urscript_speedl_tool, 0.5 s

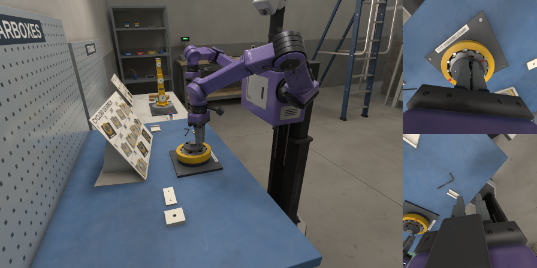R -53 312 1279, 0 100 0, 47 0 88, 26. L -19 405 847, 0 100 0, -49 0 -87, 8. Base. Camera 514, -1 41 91, 100 3 0

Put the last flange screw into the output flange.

speedl(in_tool([0.000, 0.000, 0.000, 0.00, 0.00, 0.00]), a=5) # right
rq_move(185) # right
speedl(in_tool([-0.001, 0.000, 0.028, 0.00, 0.00, 0.00]), a=5) # left
rq_move(255) # left
set_base([0.000, 0.000, 0.000])
